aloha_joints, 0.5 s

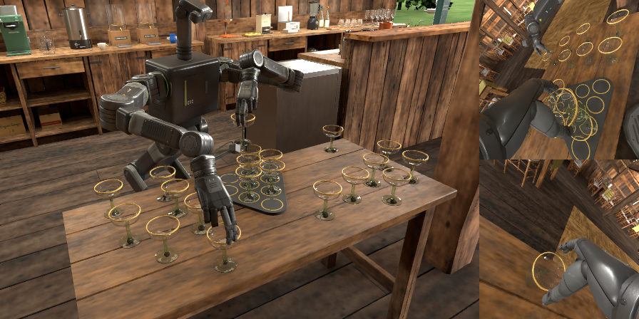R joints 102 53 -104 65 -107 53 -137, 657 -463 872, -1 0 -100, 93 -38 0, 96, tips 15 -12 123, 23 106 124, 6 107 125, -10 41 66, -22 39 60. L joints 88 24 -62 121 75 -84 32, 378 -35 991, 0 0 -100, -49 87 0, 78, tips 16 -2 125, 24 -95 125, 6 -95 125, -10 -43 56, -22 -42 51. Torso joints 218. Base. Camera 1185 -998 1423, -59 68 -43, 76 64 -2
[1.540, 0.413, -1.083, 2.105, 1.315, -1.467, 0.559, 0.81, 0.016, -0.002, 0.125, 0.024, -0.095, 0.125, 0.006, -0.095, 0.125, -0.010, -0.043, 0.056, -0.022, -0.042, 0.051, 1.778, 0.924, -1.823, 1.132, -1.876, 0.922, -2.391, 1.00, 0.015, -0.012, 0.123, 0.023, 0.106, 0.124, 0.006, 0.107, 0.125, -0.010, 0.041, 0.066, -0.022, 0.039, 0.060, 0.218, 0.000, 0.000, 0.000]

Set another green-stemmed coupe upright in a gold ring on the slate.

[1.546, 0.234, -1.148, 2.046, 1.248, -1.447, 0.600, 0.66, 0.019, -0.044, 0.120, 0.022, -0.069, 0.125, 0.006, -0.074, 0.123, -0.010, -0.043, 0.056, -0.021, -0.042, 0.050, 1.778, 0.924, -1.825, 1.135, -1.884, 0.921, -2.380, 1.00, 0.015, -0.012, 0.123, 0.023, 0.107, 0.124, 0.006, 0.107, 0.125, -0.010, 0.040, 0.066, -0.021, 0.039, 0.059, 0.218, 0.000, 0.000, 0.000]
